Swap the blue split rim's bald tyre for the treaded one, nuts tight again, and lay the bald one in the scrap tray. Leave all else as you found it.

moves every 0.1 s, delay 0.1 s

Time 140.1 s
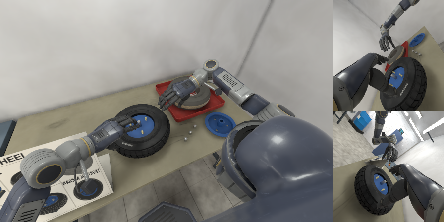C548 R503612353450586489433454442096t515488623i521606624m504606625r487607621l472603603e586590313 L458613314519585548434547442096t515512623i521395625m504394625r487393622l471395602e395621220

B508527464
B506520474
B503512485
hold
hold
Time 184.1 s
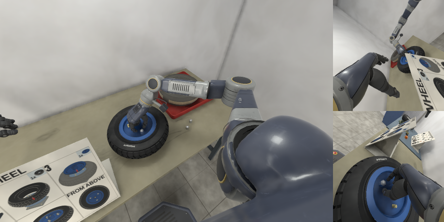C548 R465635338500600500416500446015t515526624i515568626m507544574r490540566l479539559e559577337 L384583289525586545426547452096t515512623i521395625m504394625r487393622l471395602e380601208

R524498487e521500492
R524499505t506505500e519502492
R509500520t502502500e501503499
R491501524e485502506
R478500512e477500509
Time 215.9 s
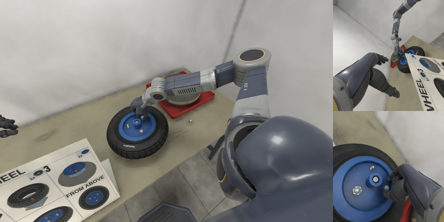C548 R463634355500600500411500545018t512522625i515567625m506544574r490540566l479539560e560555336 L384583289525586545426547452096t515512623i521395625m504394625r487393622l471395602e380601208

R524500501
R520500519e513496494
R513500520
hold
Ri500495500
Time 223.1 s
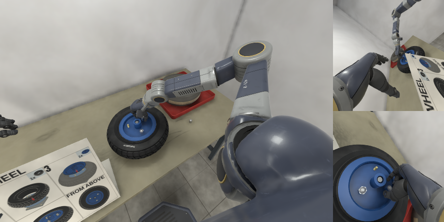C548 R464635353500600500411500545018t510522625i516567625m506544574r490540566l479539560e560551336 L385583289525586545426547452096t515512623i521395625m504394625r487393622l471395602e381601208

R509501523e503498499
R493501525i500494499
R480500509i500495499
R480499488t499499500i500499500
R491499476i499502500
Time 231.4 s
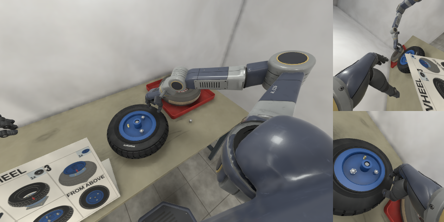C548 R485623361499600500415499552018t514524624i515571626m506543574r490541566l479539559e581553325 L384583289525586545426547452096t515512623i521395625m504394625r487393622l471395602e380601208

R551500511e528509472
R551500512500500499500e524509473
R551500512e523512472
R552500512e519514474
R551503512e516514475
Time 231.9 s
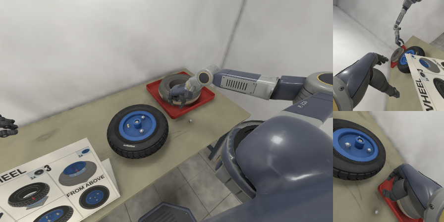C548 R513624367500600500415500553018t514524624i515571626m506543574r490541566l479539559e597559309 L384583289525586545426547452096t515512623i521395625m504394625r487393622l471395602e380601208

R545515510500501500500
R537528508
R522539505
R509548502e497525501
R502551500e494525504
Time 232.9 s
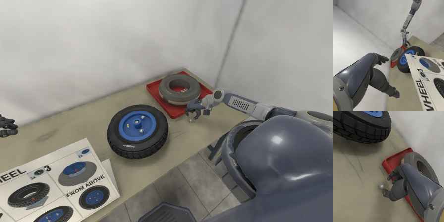C548 R534654373500600500416500554018t514524624i515571626m506543574r490541566l479539559e600582300 L384583289525586545426547452096t515512623i521395625m504394625r487393622l471395602e380601208

hold
hold
hold
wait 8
R501510498500499500500
R501520498500498500500
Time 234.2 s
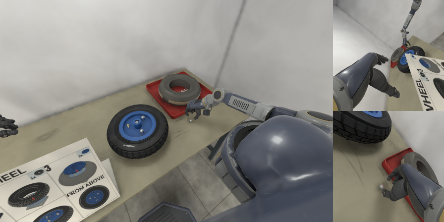C548 R534655373500600500416500554018t514524624i515571626m506543574r490541566l479539559e600582300 L384583289525586545426547452096t515512623i521395625m504394625r487393622l471395602e380601208

R501521499500498500500
R500516499
R500509499
hold
hold
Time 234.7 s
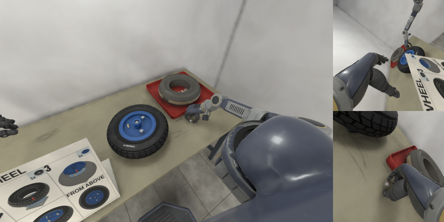C548 R535663373500600500414500552018t514524624i515571626m506543574r490541566l479539559e598588300 L384583289525586545426547452096t515512623i521395625m504394625r487393622l471395602e380601208

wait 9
Rt501504500i500494500
hold
Ri500494500
Rt500504500i500494500
Ri501494500
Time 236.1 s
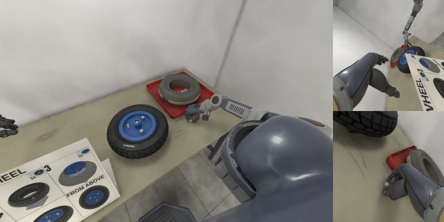C548 R535663373500600500414500552012t515527624i515566626m506543574r490541566l479539559e598588300 L384583289525586545426547452096t515512623i521395625m504394625r487393622l471395602e380601208

Rt500503500i501494500
Rt500503500i501494500
Rt500501500i500499499
Rt500503499i500495498m500500499
Rt501508498i501491497m500500497r500500498l500500498
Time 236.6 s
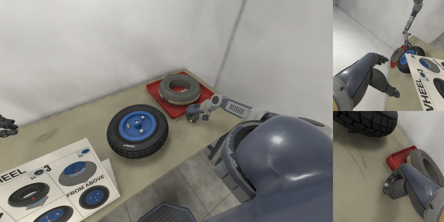C548 R535663373500600500414500552006t515530624i516559626m506543575r490541566l479539559e598588300 L384583289525586545426547452096t515512623i521395625m504394625r487393622l471395602e380601208

Rt501512496i502488496r500500497
Rm500500497l501500497
R500493499t501513496i502489496m500500497r500500497
R500472499t501512497m500500497r500500497l501501498e505482502
R501452499m500500497l500500498e509468501
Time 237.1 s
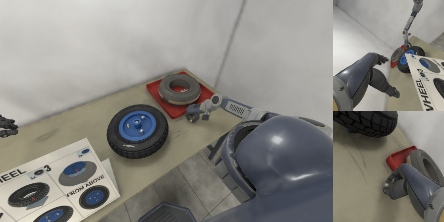C548 R534662373500600500414500552005t515531624i516558625m506543571r490540563l479539556e599588300 L384583289525586545426547452096t515512623i521395625m504394625r487393622l471395602e380601208

R501445499m500500497r500500497l500500498e508468500
R499445498e506471499
R496446498500501500500m500500497r500500497l500501498e504470500
R490450496500503500500e501467503
R476460491499508500500m500500497r499501498l500501498e499465505
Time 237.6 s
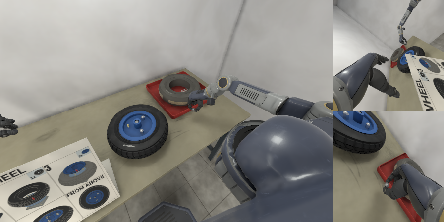C548 R534634372500600501415500552005t515531624i516558625m506544567r491540559l479540554e603571299 L384583289525586545426547452096t515512623i521395625m504394625r487393622l471395602e380601208

R463472487499512500500e493463512
R455486485500514500500e485461520
R452495484500516500500m500501498r500501499l500501499e479466526
R451499483500516501500e476486531
R451500483500517501500e473498535
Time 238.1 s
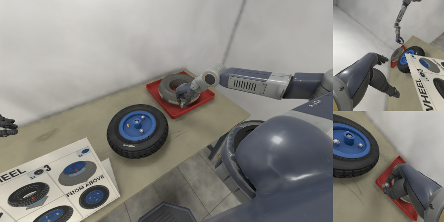C548 R514621366501600500428501570005t515531624i516558625m506544564r490541557l479541552e597551307 L384583289525586545426547452096t515512623i521395625m504394625r487393622l471395602e380601209

R450499483500517501500r500501499e464502540
R450499483501517501500e456504542
R449499483500518501500e448506542
R449499483500518500500e439506540
R449499482500518500500e433507535
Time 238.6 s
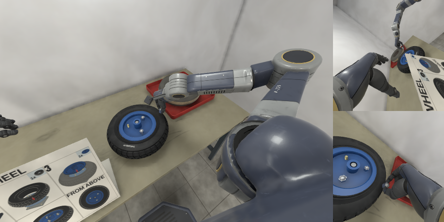C548 R490622358500600500450500587005t515531624i516558625m506545563r490542556l478542551e576552328 L384583289525586545426547452096t515512623i521395625m504394625r487393622l471395602e380601208

R449499482500517500500e427505527
R449500482500517500500e425506519
R450503482500517500500e426509511
R456513484500515500500e434514504
R465522487500512500500e446518499
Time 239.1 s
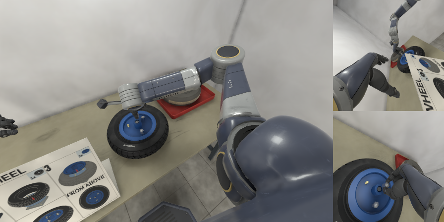C548 R459622348500600500484500599005t515531624i516558625m506545563r490542556l478542551e538555341 L384583289525586545426547452096t515512623i521395625m504394625r487393622l471395602e380601208

R480517492
hold
hold
hold
hold
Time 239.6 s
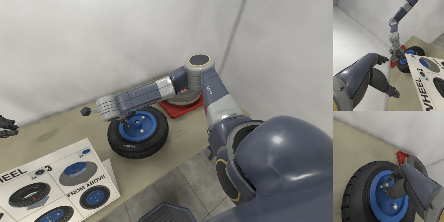C548 R449629345500600500495500600005t515531624i516558625m506545563r490542556l478542551e524561341 L385583289525586545426547452096t515512623i521395625m504394625r487393622l471395602e381601208

hold
hold
hold
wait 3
R502500500
R502500500500501500500
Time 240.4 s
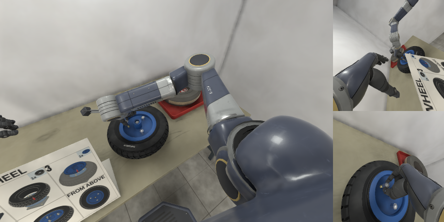C548 R449629345500600500494500600005t515531624i516558625m506545563r490542556l478542551e524560341 L385583289525586545426547452096t515512623i521395625m504394625r487393622l471395602e381601208

hold
R501499500
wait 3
Rt502513497
hold
hold
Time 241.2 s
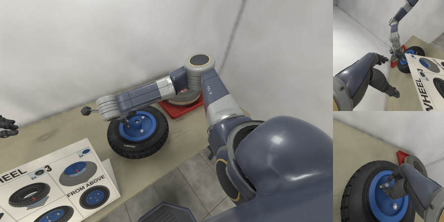C548 R449629345500600500495500600005t515531624i516558625m506545563r490542556l478542551e524561341 L385583289525586545426547452096t515512623i521395625m504394625r487393622l471395602e381601208

hold
hold
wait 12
R501504501
R501509502
R501510501
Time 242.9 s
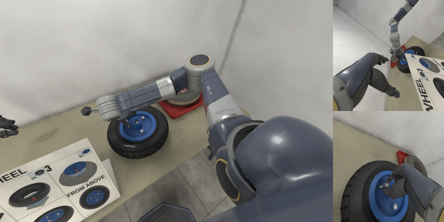C548 R449630345500600500495500600005t515531624i516558625m506545563r490542556l478542551e524561341 L385583289525586545426547452096t515512623i521395625m504394625r487393622l471395602e381601208

R501507500
R501505499
R502505499
R502504500
R501501500
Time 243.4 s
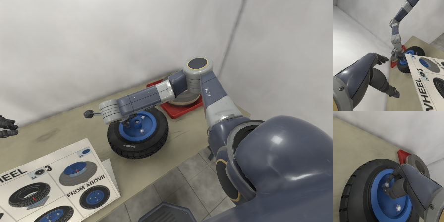C548 R449634345500600500495500600005t515531624i516558625m506545563r490542556l478542551e524564341 L385583289525586545426547452096t515512623i521395625m504394625r487393622l471395602e381601208

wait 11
Rt501509497i501493498
Rt500503499i500498499
Rt500499500i500501500
Rt500498500i500502500
Rt500497500i500503500
Rt500496500i499505500m500500501r500500501
Rt500495500i499507500m500500502r500498503l500499501
Rt500498500m500499507r500498506l500498505
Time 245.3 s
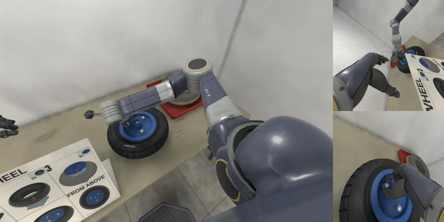C548 R449634346500600500495500600010t515528624i516561625m506545563r490542556l478542551e523564341 L384583289525586545426547452096t515512623i521395625m504394625r487393622l471395602e381601208

Rm500499505r500499504l500498504
Rm500499508r500500503
R500500499r500500502l501499503
R493499498m500500505l501499503
R488498495r500500502e486499497
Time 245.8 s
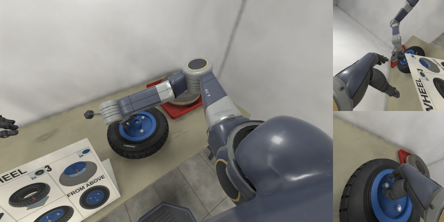C548 R449634346500600500495500600015t515525624i515568626m507543570r490541561l478539555e523564341 L385583289525586545426547452096t515512623i521395625m504394625r487393622l471395602e381601208

R492499489r500500502l500500502e489498498
R502499486r500500502e496500499
R517500491r500500502e510499502
R527500501r500500502l500500501e522497504
R523501516
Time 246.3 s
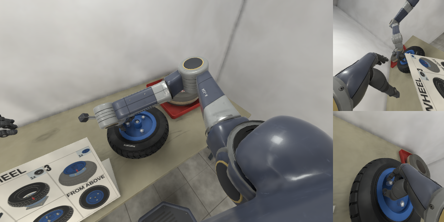C548 R447633341500600500495500600014t514527624i515568626m507543574r490541564l479539559e521563340 L385583289525586545426547452096t515512623i521395625m504394625r487393622l471395602e381601208

R506500523i499494499
R486500516i500498500
R474500501
R480499484i500501500e478501496 Le499499501
R496499476t506505500i500501500e490499498
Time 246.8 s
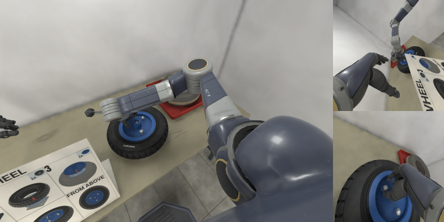C548 R447635348501600499495501600019t511521625i515567626m507543574r490540566l478539560e521565340 L384583289525586545426547452096t515512623i521395625m504394625r487393622l471395602e380601208

R517499483t502502500e509498502
R528500497e522497504
R523501515t500499500i499497499
R506500523500500500500i499494499
R485499517i500498500
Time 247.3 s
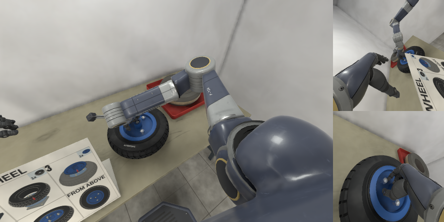C548 R453634344500600500495500600015t516526624i515570626m507543574r490540566l478539560e526563341 L385583289525586545426547452096t515512623i521395625m504394625r487393622l471395602e381601208

R474500501
R481499483e478502496
R497500476t506506500e490498498
R517500483t502502500
R527500497
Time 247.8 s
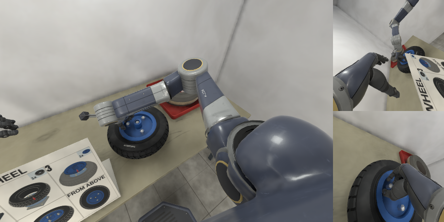C548 R446634343501600500495500600014t514527624i515568626m507543574r490541566l478539560e520563340 L385583289525586545426547452096t515512623i521395625m504394625r487393622l471395602e381601208

R522500515t500499500i499497499
R506500523i499494499
R485499516i500498499e488500498
R474500501i500499500e475500496
R481499484i500501500
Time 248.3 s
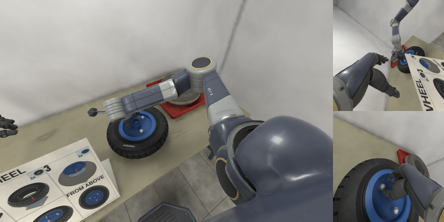C548 R451634348500600500495500600015t515525624i515568625m507543574r490541566l478539560e524563341 L384582289525586545426547452096t515512623i521395625m504394625r487393622l471395602e380601208

R497499476t506506499i500501500
R517500482t501502500
R527500497
R522501515e520496503
R506500523i500494499e508496501
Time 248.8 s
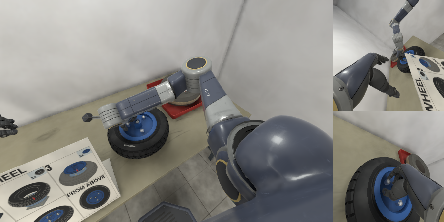C548 R451634342500600500495500600017t515526624i515573626m507543574r490541566l478539560e525563341 L385583289525586545426547452096t515512623i521395625m504394625r487393622l471395602e381601208

R485499516i500498500
R474499501
R481499484
R497499476t506506499
R517500482t502502500e509496502
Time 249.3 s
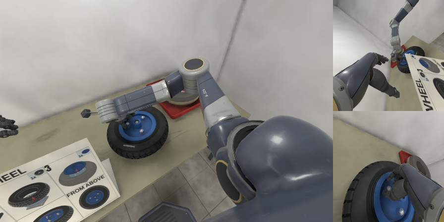C548 R445634346501600500495500600016t514524625i515568625m507543574r490541566l478539560e520564340 L384583289525586545426547452096t515512623i521395625m504394625r487393622l471395602e381601208

R527500497
R522501515
R506500523i499494499
R486499516t499500500i500499500
R474500501e476502496
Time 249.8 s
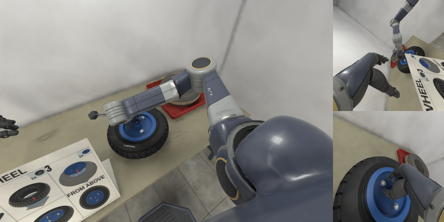C548 R452635346500600500495500600015t516526625i515568625m507543574r490541566l478539560e526563341 L385583289525586545426547452096t515512623i521395625m504394625r487393622l471395602e380601208

R480499484e478501496
R497499476t506505499e490500498
R517500482e509499502
R528500494e521497504
R523500500t501499500
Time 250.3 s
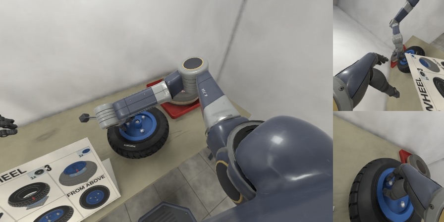C548 R448634341500600500495500600015t515527624i516570626m507543574r490541566l478539560e522563340 L385583289525586545426547452096t515512623i521395625m504394625r487393622l471395602e381601208

Ri499493499
Rt499499500
Ri500499500
hold
hold
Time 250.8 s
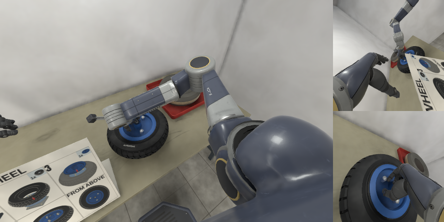C548 R453635342500600500495500600015t515526624i515567626m507543574r490541566l478539560e525562341 L384583289525586545426547452096t515512623i521395625m504394625r487393622l471395602e381601208

hold
R502499501
R501499513
R498500524
R486500518
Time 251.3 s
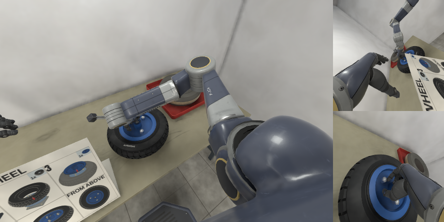C548 R453634344500600500495500600015t515525624i515568626m507543574r490541566l478539560e526562341 L384583289525586545426547452096t515512623i521395625m504394625r487393622l471395602e380601208

R476500503
R481499485e478501496
R495499476t507507500e486500497
R515500481t503503500e506499501
R527501495t502500501e521497504
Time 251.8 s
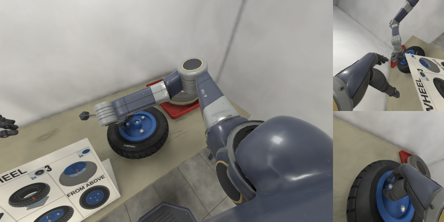C548 R445635344500600500495500600016t514524624i515568626m507543574r490541566l478539560e519564340 L384583289525586545426547452096t515512623i521395625m504394625r487393622l471395602e381601208

R523501513
R508500523t499499500
R488499517
R474499503
R479499485e478501496
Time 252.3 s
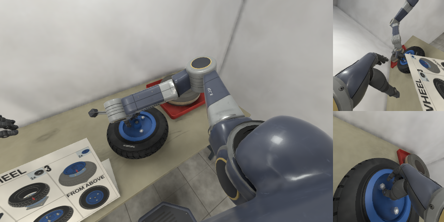C548 R451635348500600500495500600015t515526625i515568626m507543574r490541566l478539560e524563341 L384583289525586545426547452096t515512623i521395625m504394625r487393622l471395602e380601208

R494499476t507506500e486499497
R515500481e505500501
R528500495e522499504
R523500513t501499500e523497504
R507500522t499499500i499494499e512499502
